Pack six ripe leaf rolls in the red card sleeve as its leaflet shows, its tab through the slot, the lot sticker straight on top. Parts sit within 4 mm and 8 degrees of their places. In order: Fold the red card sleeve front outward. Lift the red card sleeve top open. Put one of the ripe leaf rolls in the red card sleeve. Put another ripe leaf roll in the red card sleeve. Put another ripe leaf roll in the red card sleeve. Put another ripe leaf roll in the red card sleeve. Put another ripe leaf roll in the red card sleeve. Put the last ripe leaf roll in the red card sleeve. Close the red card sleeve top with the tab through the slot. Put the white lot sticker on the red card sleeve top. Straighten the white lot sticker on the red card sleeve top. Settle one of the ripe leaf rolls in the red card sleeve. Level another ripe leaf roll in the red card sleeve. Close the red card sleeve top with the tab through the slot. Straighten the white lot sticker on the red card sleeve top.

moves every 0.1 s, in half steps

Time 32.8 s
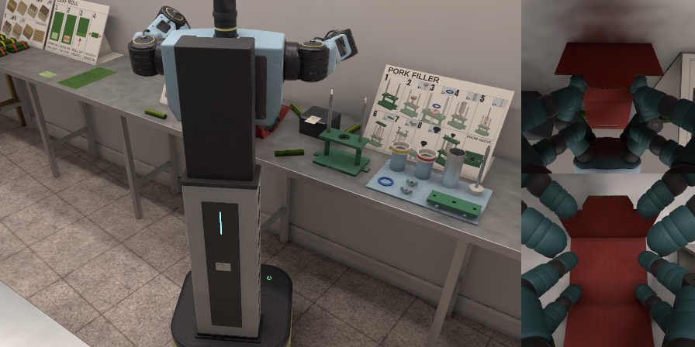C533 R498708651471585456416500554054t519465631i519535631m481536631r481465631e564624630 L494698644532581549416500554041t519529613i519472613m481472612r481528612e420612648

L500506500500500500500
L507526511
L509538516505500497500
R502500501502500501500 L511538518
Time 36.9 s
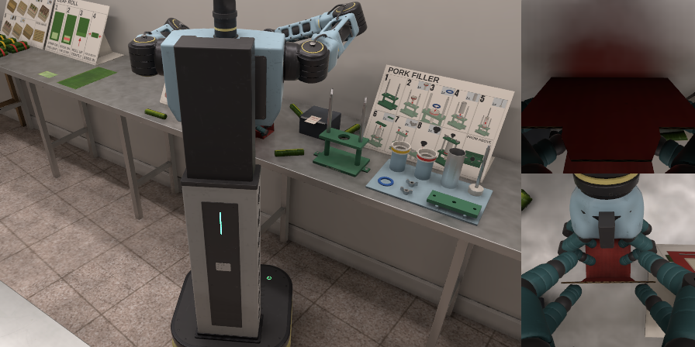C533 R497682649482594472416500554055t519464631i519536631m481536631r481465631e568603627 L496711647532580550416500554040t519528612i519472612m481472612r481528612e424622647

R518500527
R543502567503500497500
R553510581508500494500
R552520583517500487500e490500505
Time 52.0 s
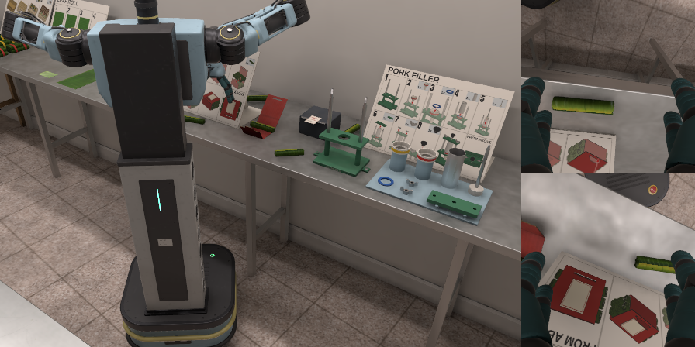C533 R455682657498599486401500517112t519434631i519566631m481566631r481434631e527601650 L374695668511597523409500542112t519566631i519434631m481433631r481566631e301612636

hold
hold
hold
hold
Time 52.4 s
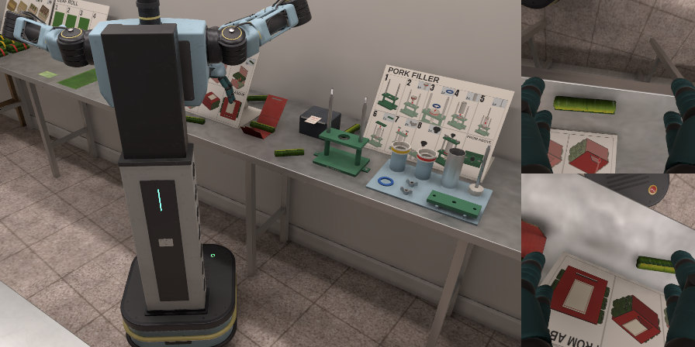C533 R455682657498599486401500517112t519434631i519566631m481566631r481434631e527601650 L374695668511597523409500542112t519566631i519434631m481433631r481566631e301612636

hold
hold
R516458520500498500500 L528494518487506506500
R530416542500496500500 L555492538474512514500
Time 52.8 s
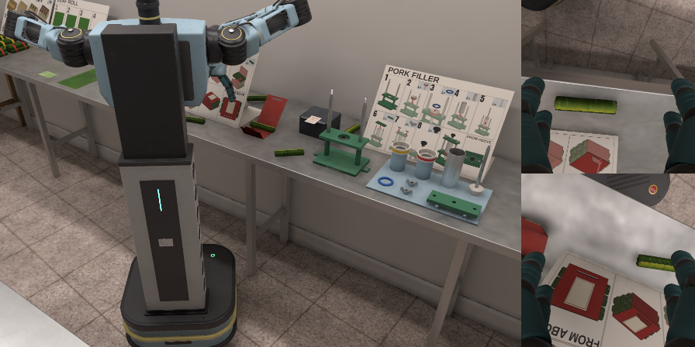C533 R456679658498599487401500517112t519434631i519566631m481566631r481434631e527601649 L376695669510597520410500543112t519566631i519434631m481433631r481566631e302611637

R541382560500494500500 L581486555464518519500
R548370565500492500500 L591484556464518519500
R549368567500492500500e514470465 L571486539472514514500
R548366565500492500500
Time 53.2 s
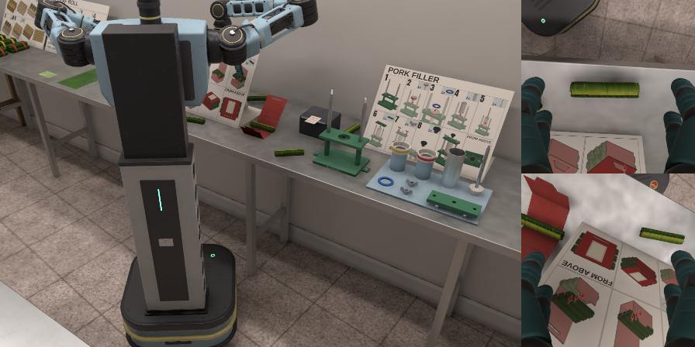C533 R464659670498599487401500513112t519434631i519566631m481566631r481434631e532598642 L389693678500600501414499551112t519566631i519434631m481433631r481566631e320608655

R547368567
R548370571499494497500
R553378581499492497500
R560390590501492498500e476468515
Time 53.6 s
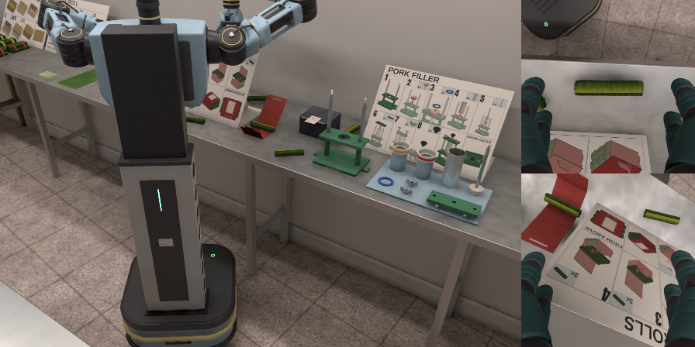C533 R472638682498599486400500509112t519434631i519566631m481566631r481434631e531593640 L389693678500600500415500552112t519566631i519434631m481433631r481566631e322608657

R569410601500492500500e471470522
R575434608501492498500e467476529
R580472614501492498500e466490539
R581510616501492498500e466504543
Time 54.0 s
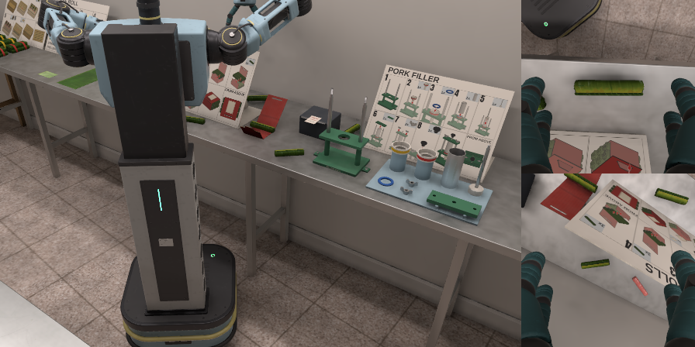C533 R484629700498599485400499505112t519434631i519566631m481566631r481434631e527589644 L389693678500600500415500552112t519566631i519434631m481433631r481566631e322608657

R574558605503492499500e473518544
R563594589503490497500
R546624564503490497500
R532640543503492497500
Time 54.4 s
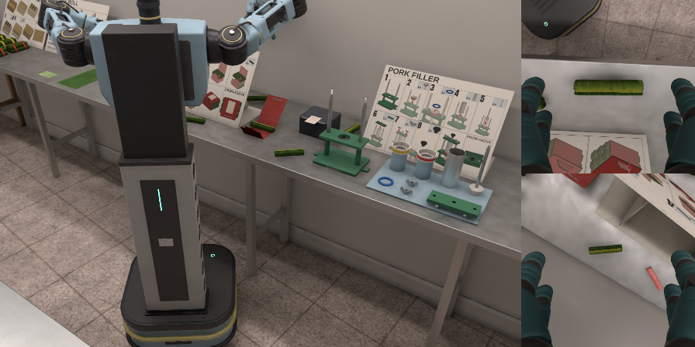C533 R494644714499599485400499500112t519434631i519566631m481566631r481434631e523594650 L389693678500600500415500552112t519566631i519434631m481433631r481566631e322608657

R517650525503492499500e502552518
R509656511504492499500e503550516
R503658503503492499500e499548515
R501658498503494499500
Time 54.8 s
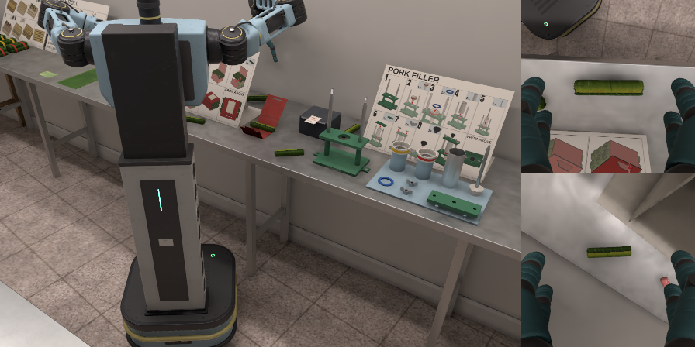C533 R496669716500599485400500495112t519434631i519566631m481566631r481434631e523602653 L389693678500600500415500552112t519566631i519434631m481433631r481566631e322608657

R499658497503494499500
R499650497502494501500
R499608497502494501500
R499560496
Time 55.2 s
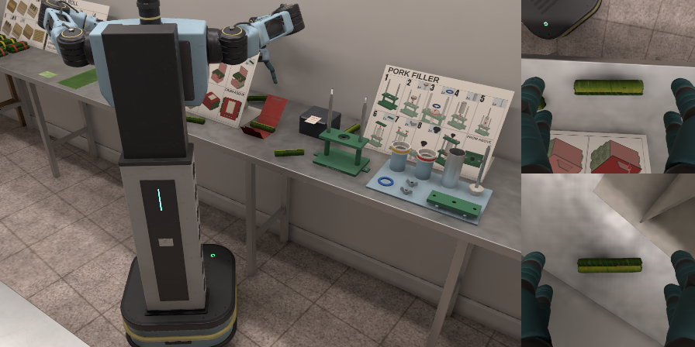C533 R496691717501599485400500492112t519434631i519566631m481566631r481434631e522611656 L389693678500600500415500552112t519566631i519434631m481433631r481566631e322608657

hold
hold
hold
hold
hold
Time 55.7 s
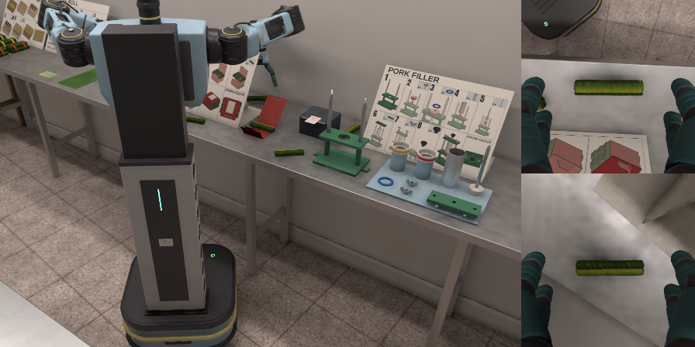C533 R496692716501599486400500492112t519434631i519566631m481566631r481434631e522612656 L389693678500600500415500552112t519566631i519434631m481433631r481566631e322608657

hold
R497498497
hold
R496498499
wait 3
